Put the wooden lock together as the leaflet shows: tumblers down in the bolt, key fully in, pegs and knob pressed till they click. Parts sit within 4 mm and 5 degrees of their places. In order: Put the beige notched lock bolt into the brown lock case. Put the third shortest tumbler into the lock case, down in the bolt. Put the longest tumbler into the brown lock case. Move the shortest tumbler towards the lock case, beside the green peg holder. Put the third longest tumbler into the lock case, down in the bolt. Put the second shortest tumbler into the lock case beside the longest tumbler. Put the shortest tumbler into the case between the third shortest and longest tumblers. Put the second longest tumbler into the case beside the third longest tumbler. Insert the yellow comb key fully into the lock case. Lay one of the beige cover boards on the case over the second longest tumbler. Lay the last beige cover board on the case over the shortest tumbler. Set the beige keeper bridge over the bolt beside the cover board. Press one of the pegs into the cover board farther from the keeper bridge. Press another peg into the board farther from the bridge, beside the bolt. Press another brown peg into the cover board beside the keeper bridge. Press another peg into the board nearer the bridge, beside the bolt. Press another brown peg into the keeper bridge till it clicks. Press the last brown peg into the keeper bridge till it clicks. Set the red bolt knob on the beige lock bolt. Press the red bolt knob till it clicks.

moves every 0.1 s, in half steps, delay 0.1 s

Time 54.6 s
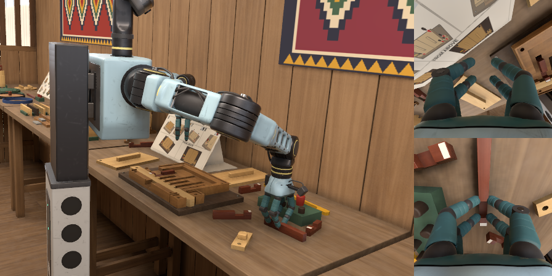C513 R557622536500600500424500435010t519488630i519514630m481513631r481488630e517539477 L479594675500600500500500400026t519521631i519479631m481480631r481520631e406534696

R492448505500494500500i500463475m500463474
R472428522500484500500r500536475
R445422544500474500500
R415432570500460500500e509484509
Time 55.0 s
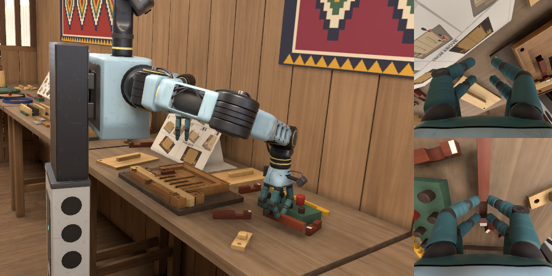C513 R555614538500600500427500432009t519488630i519514630m481513631r481488630e516537476 L479594675500600500500500400026t519521631i519479631m481480631r481520631e406534696

R391448592500448500500e524484526
R374468605500438500500
R368482611500432500500
R366492611500428502500
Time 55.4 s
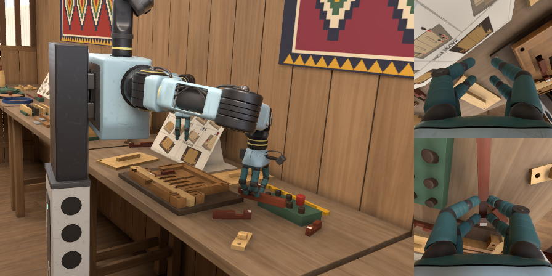C513 R538605553501600500450500414009t519488630i519514630m481513631r481488630e519535479 L479594675500600500500500400026t519521631i519479631m481480631r481520631e406534696

R364498610500424502500
R364500610500422502500
R364500610502422502500
R364500610502422502500e539510655
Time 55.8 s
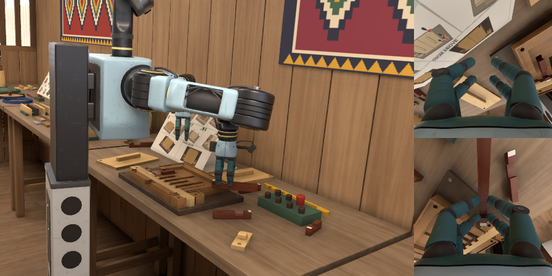C513 R517605571501600499489499401009t519488630i519514630m481513631r481488630e528536494 L479594675500600500500500400026t519521631i519479631m481480631r481520631e406534696

R364500612502424502500
R364500612502426502500
R364500612502430502500
R366502609502440502500
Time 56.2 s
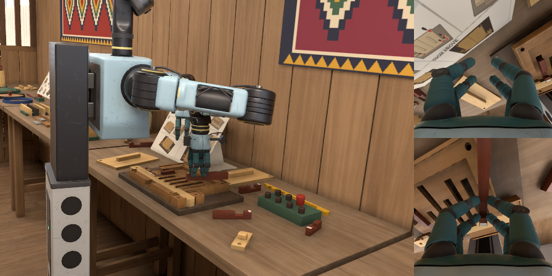C513 R496605589501600499531499405009t519488630i519514630m481513631r481488630e533538521 L479594675500600500500500400026t519521631i519479631m481480631r481520631e406534696

R375504599502450500500
R398508579502462500500i500463474m500462473
R424510557504474500500
R454512533504486502500
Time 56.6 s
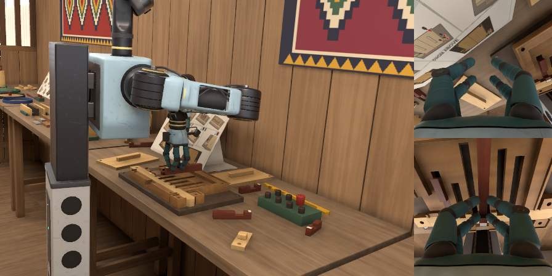C513 R477606605501600499556498417009t519488630i519514630m481513631r481488630e528541547 L479595676500600500500500400026t519521631i519479631m481480631r481520631e406534696

R477512516
R492510505
R496506502
hold
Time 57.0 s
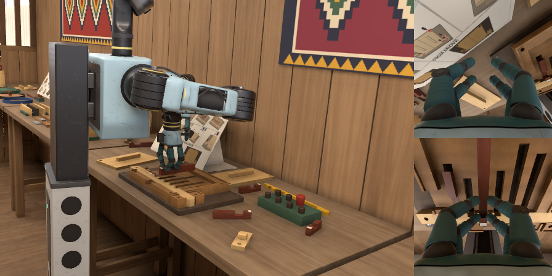C513 R473608608500600500559500419009t519488630i519514630m481513631r481488630e525542553 L479594675500600500500500400026t519521631i519479631m481480631r481520631e406534696

hold
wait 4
R500498496
hold
hold
